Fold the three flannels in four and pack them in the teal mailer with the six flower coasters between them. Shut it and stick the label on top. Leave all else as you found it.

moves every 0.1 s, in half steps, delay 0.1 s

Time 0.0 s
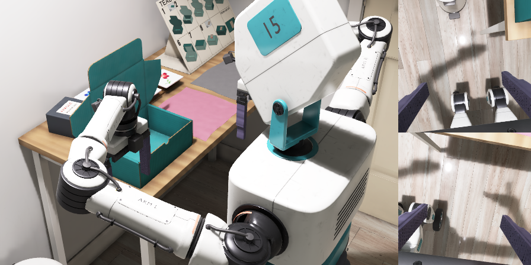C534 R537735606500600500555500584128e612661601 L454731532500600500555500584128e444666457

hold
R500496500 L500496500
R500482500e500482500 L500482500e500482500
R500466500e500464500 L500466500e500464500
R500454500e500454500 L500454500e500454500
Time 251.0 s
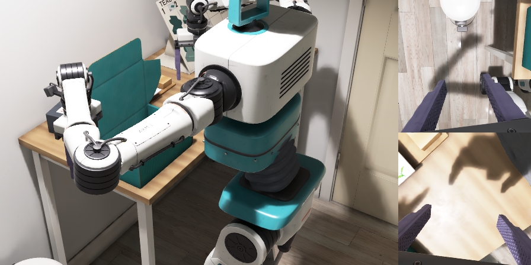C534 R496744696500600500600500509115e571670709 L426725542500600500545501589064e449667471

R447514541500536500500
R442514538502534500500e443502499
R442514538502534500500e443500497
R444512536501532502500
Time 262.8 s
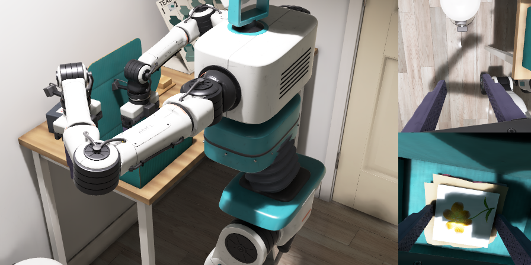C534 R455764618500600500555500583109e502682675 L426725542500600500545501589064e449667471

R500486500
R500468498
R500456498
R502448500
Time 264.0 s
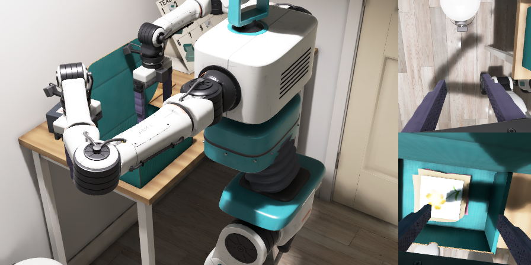C534 R467741634499600500559501580114e516670691 L426725542500600500545500589064e449667471

R554500576500516498500
R558500579500516498500
R559500581500516498500
R559500581500518498500
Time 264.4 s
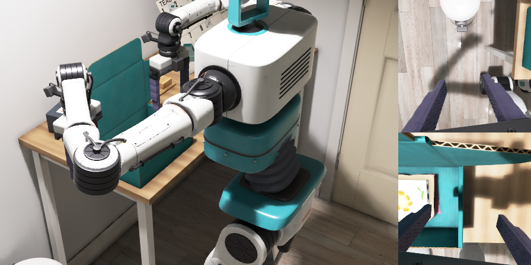C534 R477740649499600500568501573114e530670700 L426725542500600500545500589064e449667471

R553500580500522498500
R546502578500526498500
R536506574500530500500
R527510572500534500500
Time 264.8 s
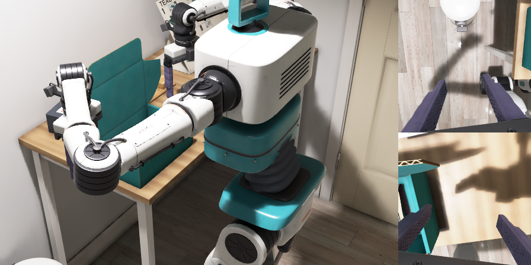C534 R488741667500600499580501560114e550670707 L426725542500600500545500589064e449667471

R523510571500536498500
R525510571500536498500e551494503
R527510572502538500500
R525510571502538500500
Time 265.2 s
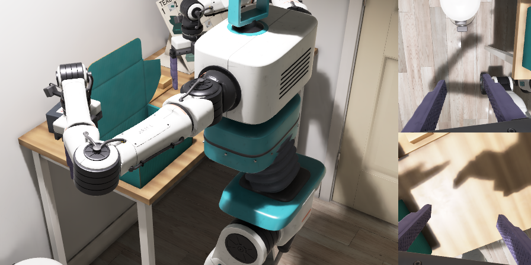C534 R495743684499600499595501533114e566670709 L426725542500600500545501589064e449667471

R519510570500536498500
R509510566500536498500
R481512555500538500500
R452514546502538500500
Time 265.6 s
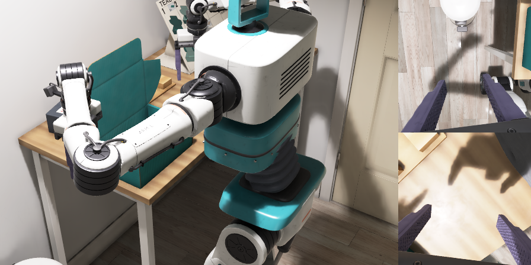C534 R495746698500600499600500505114e570671709 L426725542500600500545501589064e449667471

R439516541502536500500
R438516539502534500500
R440514537500534500500
R440514536500534500500
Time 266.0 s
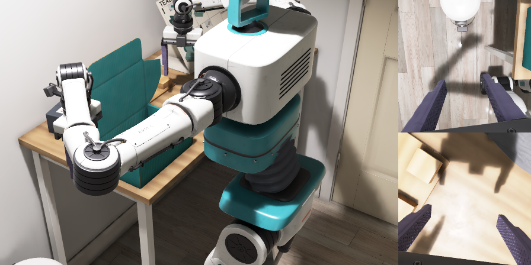C534 R482749707500600499597499478114e556673708 L426725542500600499545501589064e449667471

R436512530502532500500
R430510519502530500500e432500484
R418508500501526502500
R409506485501520502500
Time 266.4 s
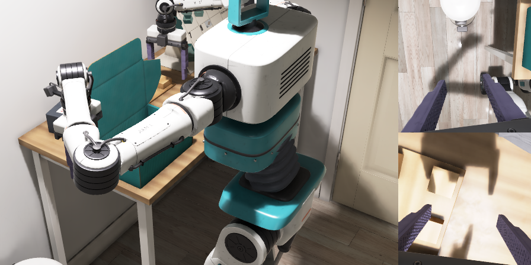C534 R469751711501600499591499458114e545674706 L426725542500600499545501589064e449667471

R409506477502518500500
R414504472502516500500
R428504455501510502500
R444504440
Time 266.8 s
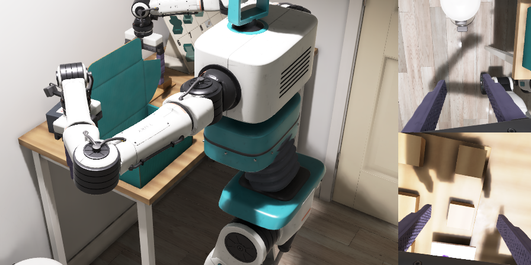C534 R450752706501600499584499446114e525675697 L426725542500600499545501589064e449667471

R453502436
R457502437
R460504442
R465504447
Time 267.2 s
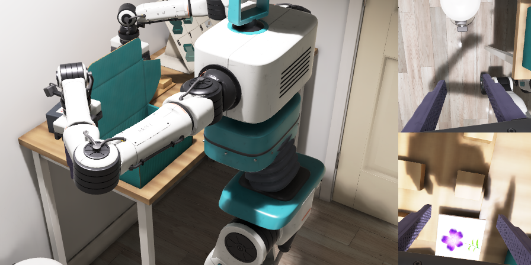C534 R440753692500600500584500446114e516676690 L426725542500600499545501589064e449667471

R470510454
R472518461
R477524466
R482522473
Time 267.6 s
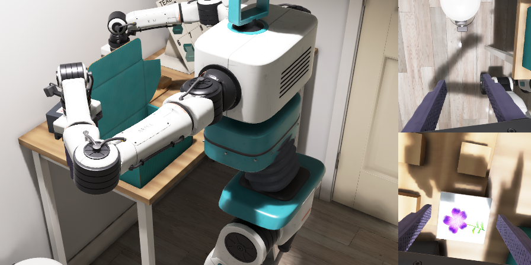C534 R433756682500600500584500446114e509678683 L426725542500600499545501589064e449667471

R489514485
hold
hold
R500500500
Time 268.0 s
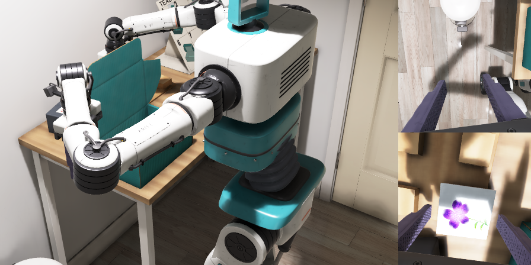C534 R431759679500600500584500446114e506679680 L426725542500600499545501589064e449667471

R500502500
R500510500
R500520500500498498500
R500526500
R500524502
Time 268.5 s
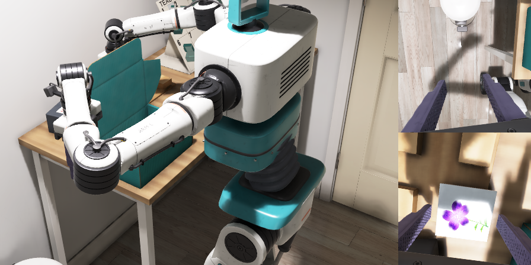C534 R431762679500600500584500446114e505681678 L426725542500600499545501589064e449667471

R500516502
hold
hold
hold
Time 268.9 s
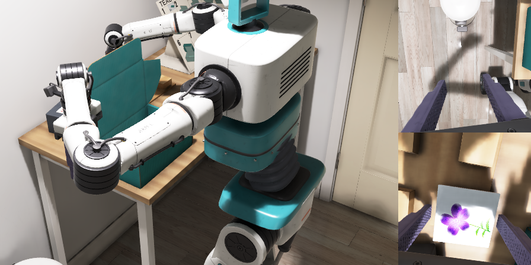C534 R431764679500600500585500447114e505682678 L426725542500600500545501589064e449667471

R500498500500500500474
hold
hold
hold
hold
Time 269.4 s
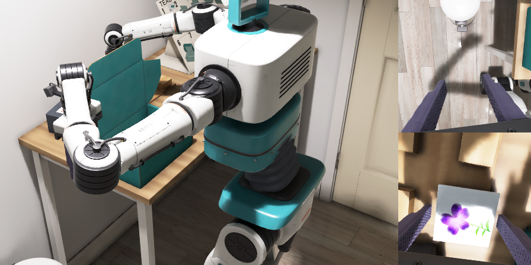C534 R431764679500600500585500447107e505682678 L426725542500600500545501589064e449667471

hold
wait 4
R502486500
R501470502
R504462507
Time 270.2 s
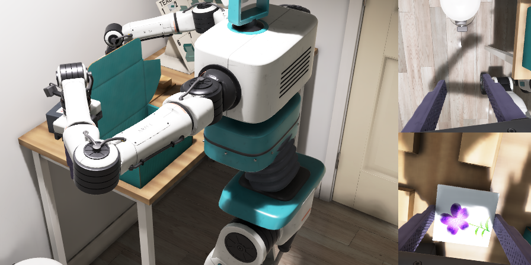C534 R432763679501600500585499447099e505682678 L426725542500600499545501589064e449667471

R509464512
R518466527
R525472534500500500500
R531480542
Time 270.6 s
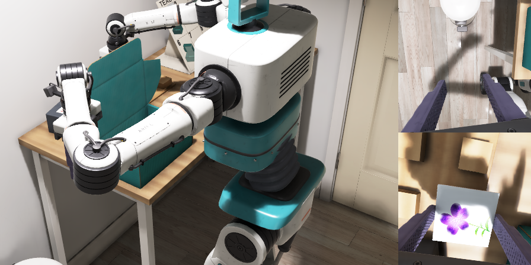C534 R434755682500600500585500447099e508678683 L426725542500600500545501589064e449667471

R536488547
R539494552500500500500
R541498555
R542498559
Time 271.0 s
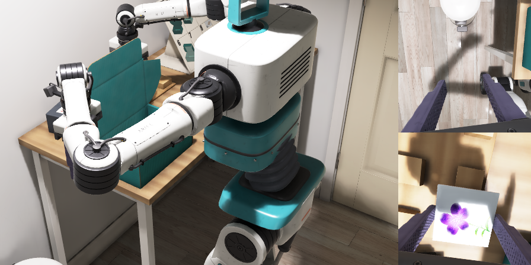C534 R442752694500600500585500447099e518676692 L426725542500600500545501589064e449667471

R544498559
R548496558500498500500
R555496554500494500500
R569494539500484500500
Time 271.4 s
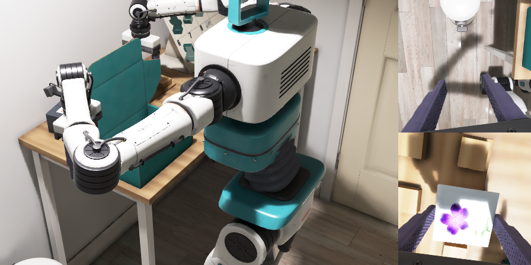C534 R452752707500600500585501448099e529675699 L426725542500600500545501589064e449667471

R579494522500476498500
R585492514500470498500
R585490507499468498500
R576488489498468500500
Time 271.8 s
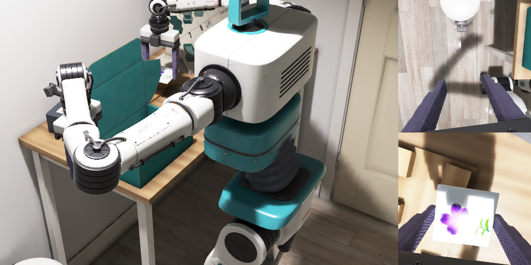C534 R470750712500600501594501465099e547673706 L426725542500600500545501589064e449667471

R564486470498466500500
R558486460500464498500
R558484460500464498500
R560484461499464498500
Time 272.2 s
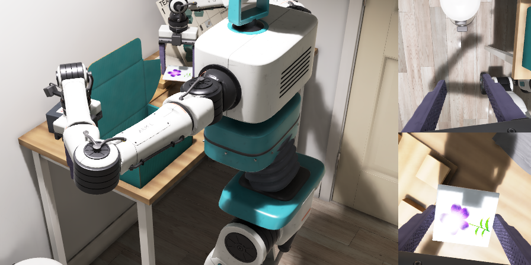C534 R483748707499600501599501487099e558672708 L426725542500600500545501589064e449667471

R558484460498464500500
R551486456498464500500
R538486449500464498500e529486500
R510488439500464498500
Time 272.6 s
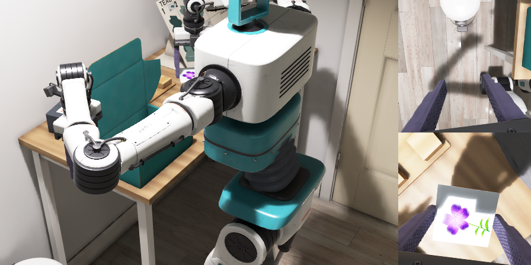C534 R495745698499600500599501515099e570671709 L426725542500600500545501589064e449667471

R484490428499464498500
R472490424499464498500
R472490424500464500500
R474490426500464500500
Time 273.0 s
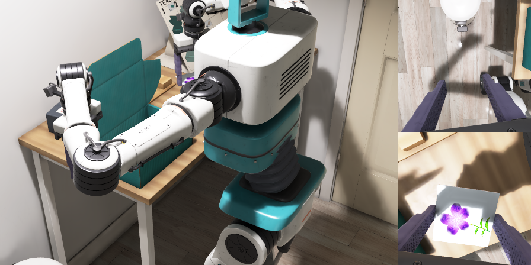C534 R494742683500600501591499542099e564669709 L426725542500600499545501589064e449668471

R474490426498464500500
R472490426498466500500
R470490427500468502500
R461494427500474502500
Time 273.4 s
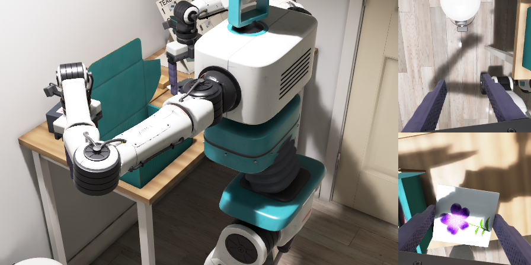C534 R488740667500600501576499565099e551669707 L426725542500600499545501589064e449668471

R453498428498482500500e418496475
R449500427498486500500e415496468
R449500429500488500500
R450500431500488502500
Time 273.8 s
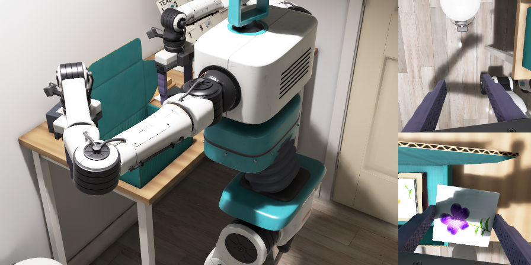C534 R477740649501600500564499577099e529669700 L426725542500600499545501589064e449667471

R452498433500486502500
R455500436500486502500
R457502437500490500500
R456508443500494500500
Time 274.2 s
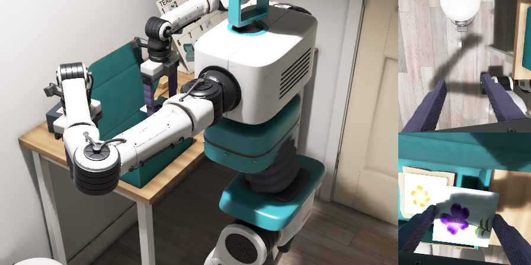C534 R468740636500600501557499582099e517669692 L426725542500600499545501589064e449667471

R457516447
R460520452
R463520455
R473528467
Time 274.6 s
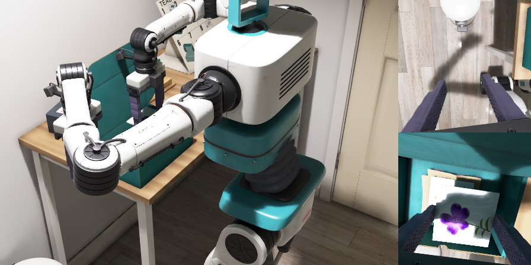C534 R459743624501600501555499584099e506671681 L426725542500600499545501589064e449667471

R484540480
R492546490498500501500
R497544495
R499538498
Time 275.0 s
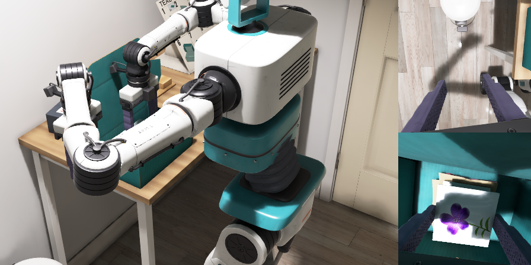C534 R455751619500600501555499584099e502676676 L426725542500600499545501589064e449667471

R500532500
R500520500
hold
R500500500
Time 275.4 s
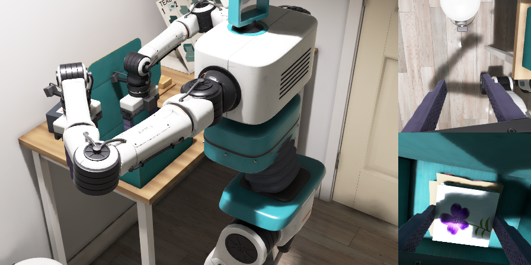C534 R455758618500600500555500584099e502680675 L426725542500600499545501589064e449667471

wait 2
R500502500
R500506500
R500510500
R500510500
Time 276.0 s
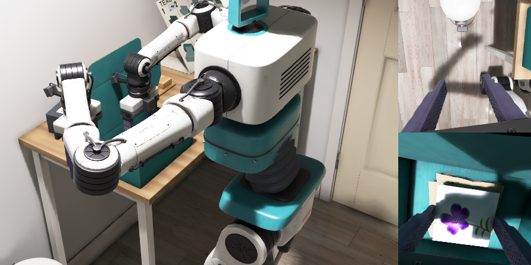C534 R455759618500600500555500584099e502680675 L426725542500600499545501589064e449667471

R500510498
R500510498
R500508500
R500508500
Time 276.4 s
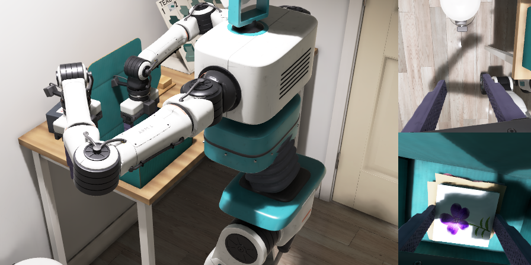C534 R455761618500600500555500584099e502681675 L426725542500600499545501589064e449667471

R500508500
R500508500
hold
R500500500
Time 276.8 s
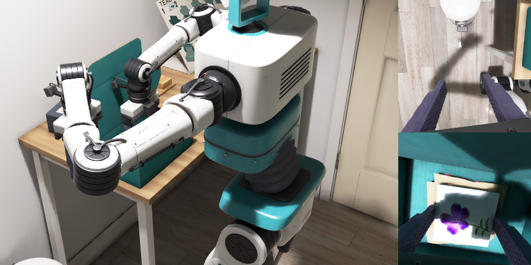C534 R455762618500600500555500584099e502682675 L426725542500600500545501589064e449667471

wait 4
R500500500
R500500500500500500510
hold
hold
hold
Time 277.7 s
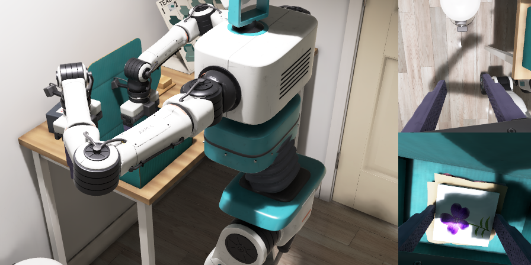C534 R455762618500600500555500584110e502682675 L426725542500600499545501589064e449667471

hold
hold
hold
R502484500
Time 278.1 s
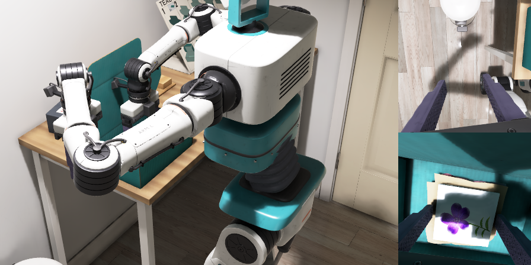C534 R455762618500600500555500584109e502682675 L426725542500600499545501589064e449667471

R502466500
R500452500500500502500
R500448500
R500452500
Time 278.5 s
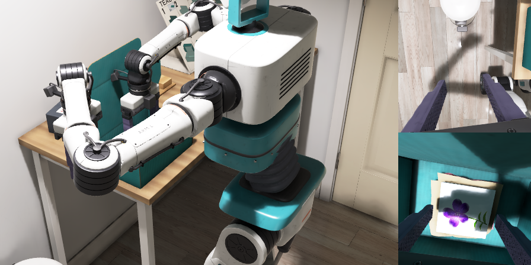C534 R455753618499600500555501584109e503677676 L426725542500600500545501589064e449667471

R502460500
R502478500
R500494500
hold
